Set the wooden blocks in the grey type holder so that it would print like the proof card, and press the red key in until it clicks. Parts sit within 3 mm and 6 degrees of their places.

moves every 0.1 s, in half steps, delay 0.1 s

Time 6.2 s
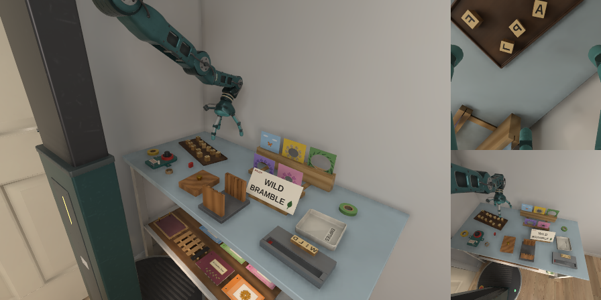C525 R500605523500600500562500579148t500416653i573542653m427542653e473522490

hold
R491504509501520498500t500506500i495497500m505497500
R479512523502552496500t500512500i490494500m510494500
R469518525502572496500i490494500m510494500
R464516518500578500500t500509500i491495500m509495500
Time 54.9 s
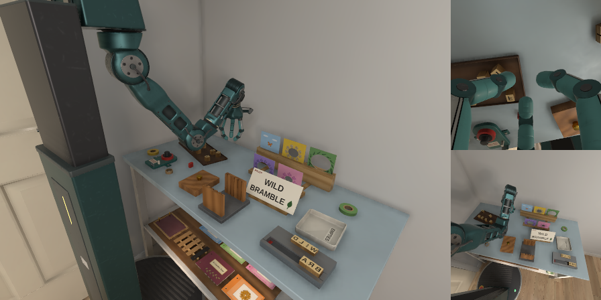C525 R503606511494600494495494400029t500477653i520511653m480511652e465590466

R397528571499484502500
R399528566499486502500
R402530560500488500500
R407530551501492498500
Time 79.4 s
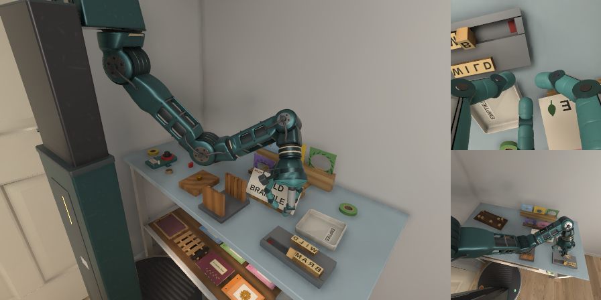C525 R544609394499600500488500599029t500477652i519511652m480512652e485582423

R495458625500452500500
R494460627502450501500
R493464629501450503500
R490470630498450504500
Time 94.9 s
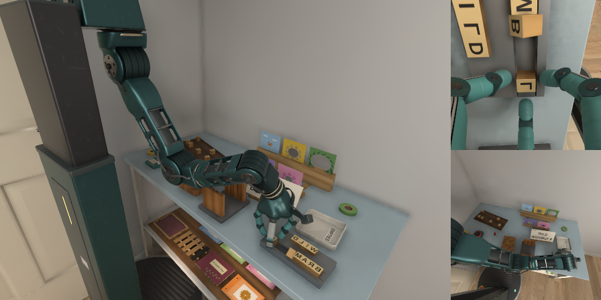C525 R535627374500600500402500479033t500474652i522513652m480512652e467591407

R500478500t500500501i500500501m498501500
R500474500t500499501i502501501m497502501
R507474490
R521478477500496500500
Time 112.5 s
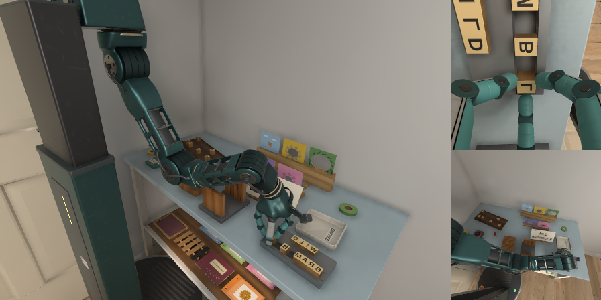C525 R534627375500600500403500477023t500481652i518510652m483510653e466591407

R513498484
R520498479
R522500475
R524502474498502499500
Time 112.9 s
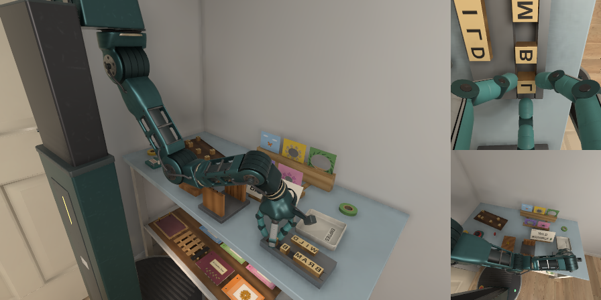C525 R537627372500600500403500477023t500481652i518510652m483510652e469588404

R520504479
R516500481
R512498486
R511500488
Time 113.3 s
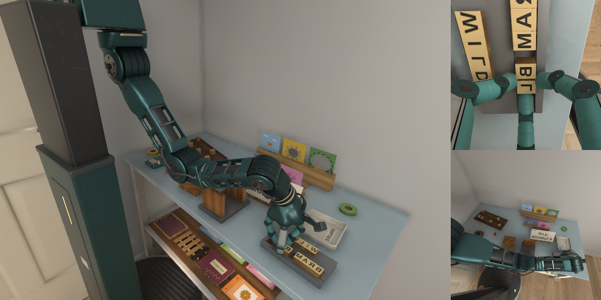C525 R541627368500600500403500478020t500481652i518510652m488507651e472585402

R510502489
hold
R502500496
hold
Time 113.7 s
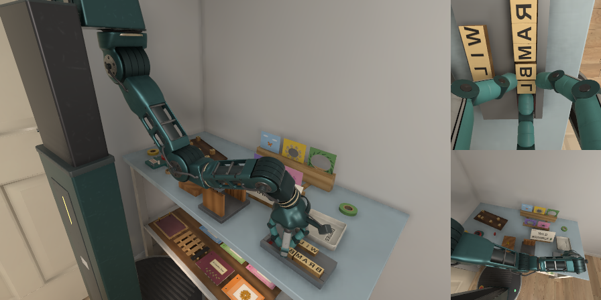C525 R542627366500600500403500478020t500481652i518510652m488507651e473584401

hold
Rt500502499i498499499
Rt500501500i499500500
Rt500499500i501501500m499501500
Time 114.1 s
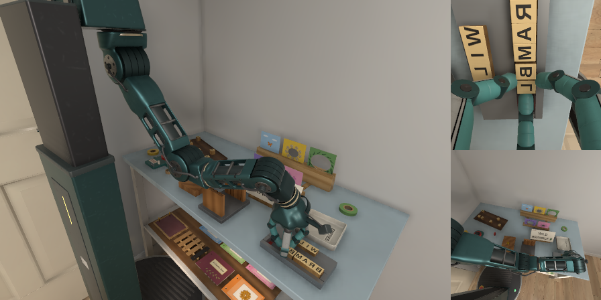C525 R542627366500600500403500478020t500480652i518511652m488507651e473584401

Rt500498500i502501500m498501500
Rt500498500
Rm498501500
R500496500t500499500
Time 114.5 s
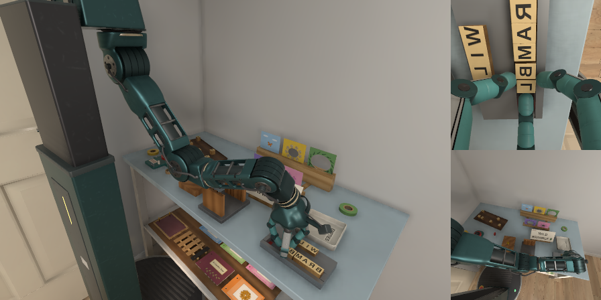C525 R542627366500600500403500478024t500478652i520512652m486508651e473584401

R500486500i499499500
R500474500m498501501
R500468500i499500500m496502501
R504462522501490503500
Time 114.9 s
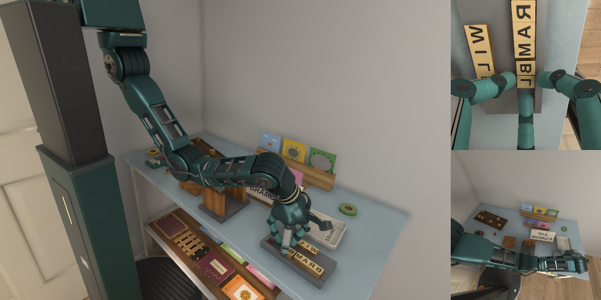C525 R542623366500600500403500478025t500478652i519511652m484509651e474583400

R512454560504476504500m496502501
R519446590506464505500
R519446604506460505500
R516446609506460505500
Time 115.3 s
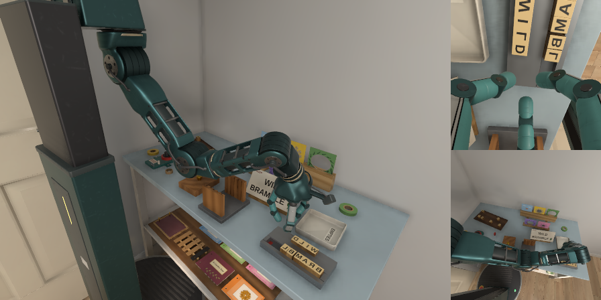C525 R545613382497600503410498456028t500478652i519511652m481511652e479581404

R515448611505460507500
R514452615505460507500
R510456617506462505500
R506464622505464503500
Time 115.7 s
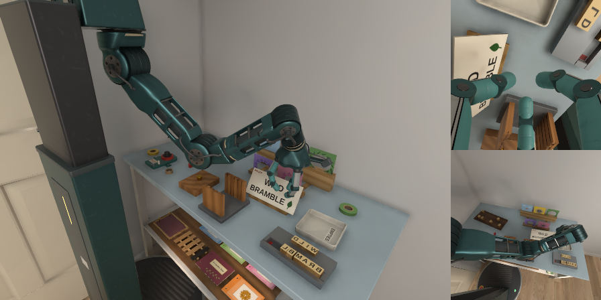C525 R548602406491600504426496432028t500478652i519511652m481511652e487578412

R502474624504466502500
R497484631504468500500
R489490631504470496500
R480494631505472494500
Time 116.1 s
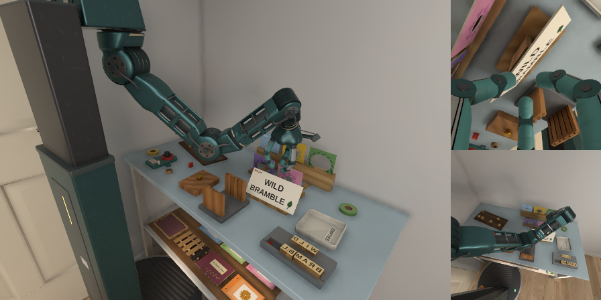C525 R547598433491600504444499417028t500478652i519511652m481511652e489578425

R474494630505472491500
R466496629505470491500
R460498628505468494500
R455500625504468496500
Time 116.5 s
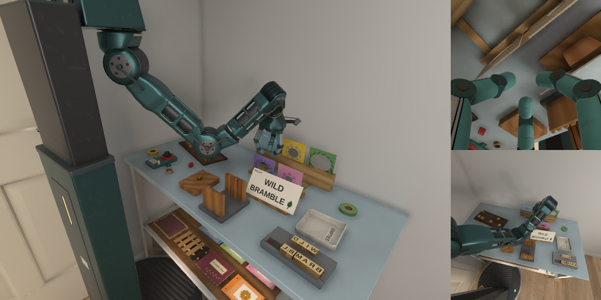C525 R540597464496600506467504406028t500478652i519511652m481511652e486582438

R449504622504466496500
R441508620504464497500
R435514615503460499500
R429518610501458498500
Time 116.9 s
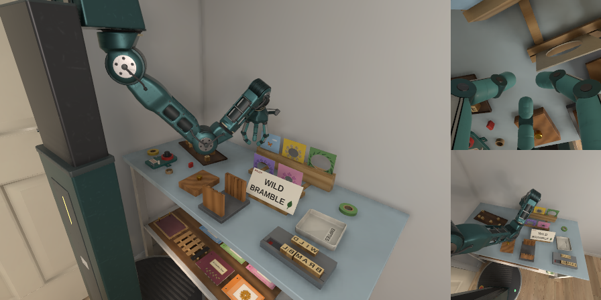C525 R527599489497600506494506400028t500478652i519511652m481511652e481585450

R423522607502458496500
R416522603502456496500
R413522597502454496500
R409522595502450496500
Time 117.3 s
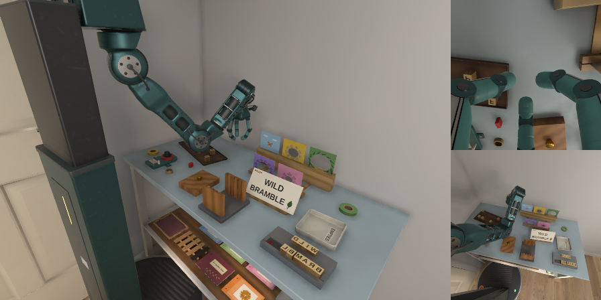C525 R509604510498600505527506404028t500478652i519511652m481511652e472588461

R406522592504448497500
R404522588504448497500
R402524587502448496500
R401522584503446495500
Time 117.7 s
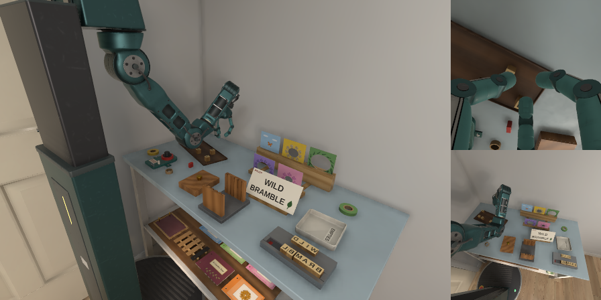C525 R491608527499600506557506418028t500478652i519511652m481511652e463589470

R402522583504446496500
R405522577504446497500
R407522572504446497500
R413522566504448497500
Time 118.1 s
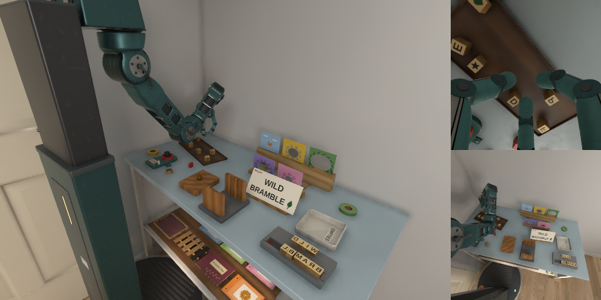C525 R471613543499600507585505447028t500478652i519511652m481511652e456587480

R418524559502452496500
R428526549499454497500
R439532536499458497500
R459528524498470499500
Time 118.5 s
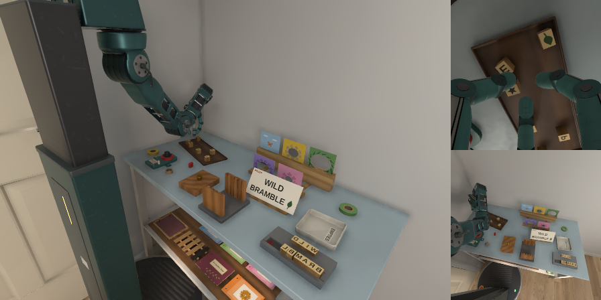C525 R455619554499600507598502478028t500478652i519511652m481511652e450583488

R481514511498486499500
R496502503500496500500
hold
hold
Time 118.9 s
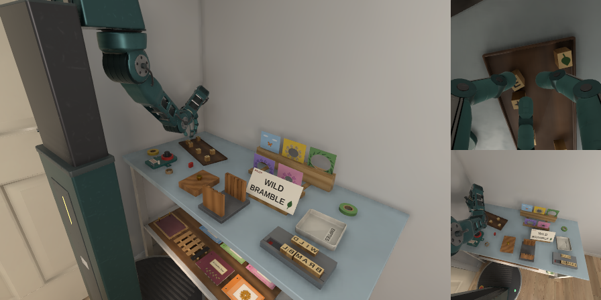C525 R453621555499600506599502485028t500478652i519511652m481511652e448582490

hold
R496504494496500500500
R494506490494500499500
R489508490492498498500
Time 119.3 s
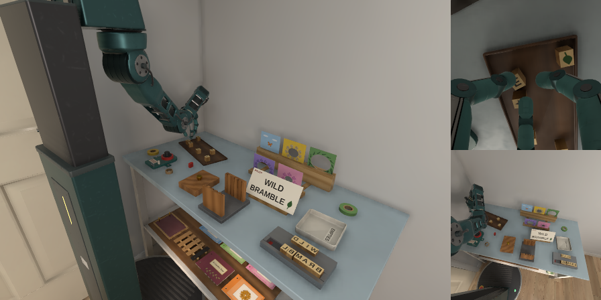C525 R452622554499600504599501485028t500478652i519511652m481511652e448582490

R491510491492498498500
R494514495
R499518497
R500520500
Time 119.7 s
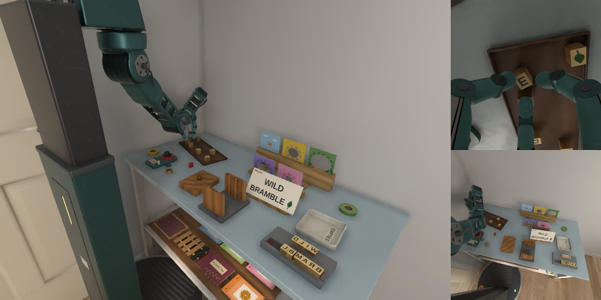C525 R451625553500600500599500486028t500478652i519511652m481511652e447582490

R500518500
R500514500
R500512500
hold
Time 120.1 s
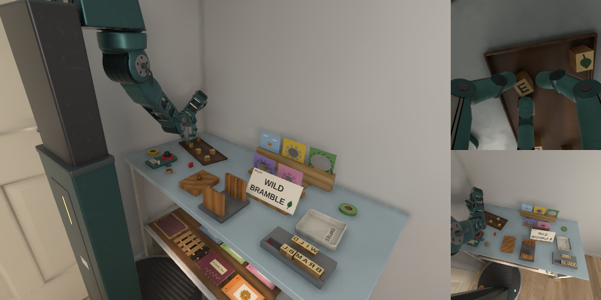C525 R451628553500600500599500486028t500478652i519511652m481511652e447583489

hold
hold
Rt500503500i498499500m501499500
Rt500505500i496498500m503498500
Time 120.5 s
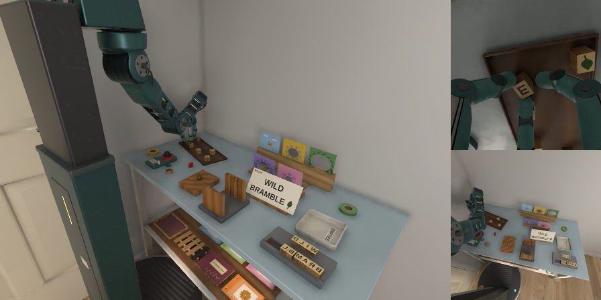C525 R451628553500600500599500486028t500478652i519511652m481511652e447583489

R500500500
Rt500499500i496498500m499500500
Ri496498500
Ri496498500
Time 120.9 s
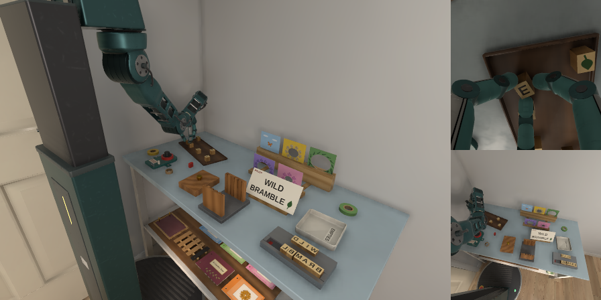C525 R451628553500600500599500486024t500479653i515509652m481511652e447583489

Ri496498500
Ri496498500
Rt500501500i496498500
Ri496497500
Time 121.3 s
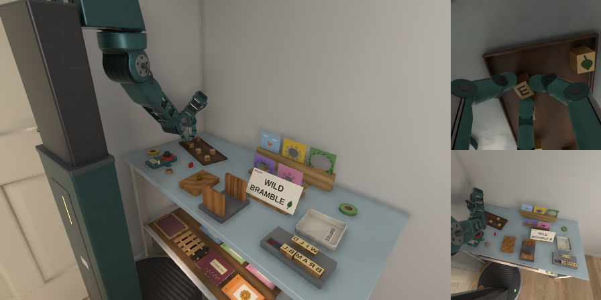C525 R451628553500600500599500486021t500479653i511506653m480511652e447583489

Ri495497500
Ri495497500
Rt500501499i499499499
Rt500504498i496498497m504498498
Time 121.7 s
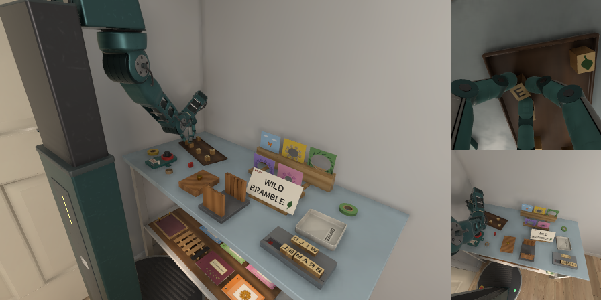C525 R451628553500600500599500486017t500479653i506504653m480511652e447583489

R500498500
R503484504
R506468510
R512460520i498499499
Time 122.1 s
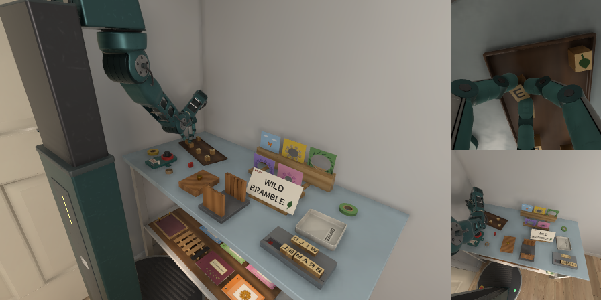C525 R452625554500600500599500486015t500481652i505503651m481511652e447582490

R518458522500504500500
R530458506505518503500
R544462484509534505500
R565468457507546504500
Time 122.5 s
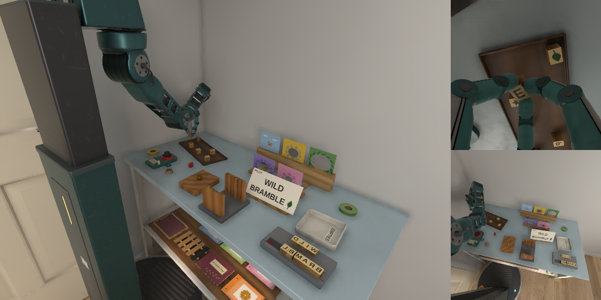C525 R458617555499600503596502473015t500481652i505503651m481511652e451580491

R583472439505550503500
R596478425504554502500
R602480417503554504500
R607480413503554504500
